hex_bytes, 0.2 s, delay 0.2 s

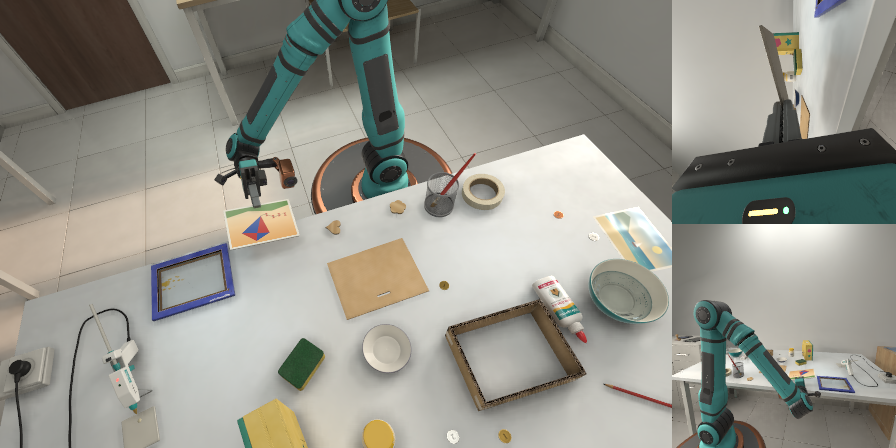R -300 802 623, 30 2 -95, -19 98 -3, 2. Base. Camera 890, -8 82 56, 99 10 0

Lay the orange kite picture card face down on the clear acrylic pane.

91B7CD82E7C27B050DFFF800800800
